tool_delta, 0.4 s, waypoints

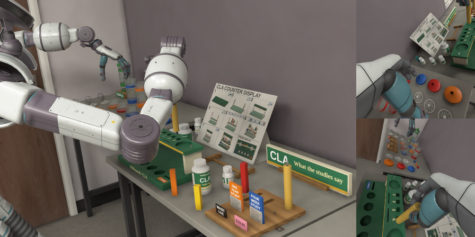R -65 435 1703, 0 100 0, -2 0 100, 14, tips 22 39 153, 34 74 154, 8 73 155. L -369 411 2194, 0 100 0, -100 0 6, 98, tips 22 1 154, 34 -117 155, 9 -117 154. Base. Camera 744, -3 29 96, 99 10 0

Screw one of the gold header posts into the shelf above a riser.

R583634503499500500487t501528490i498487496m499485493 L500500500500500500501t500501500i500499500m500500500 B500500500
